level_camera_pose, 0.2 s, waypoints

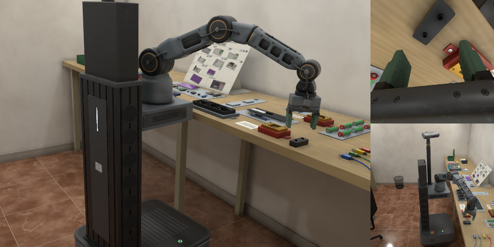R 420 354 1205, -1 100 0, -100 -1 6, 75. Base. Camera 422, 1 29 96, 100 -4 0
R605589551499600500400499506075 B500500500

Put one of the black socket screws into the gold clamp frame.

R607589548500600500403500476075
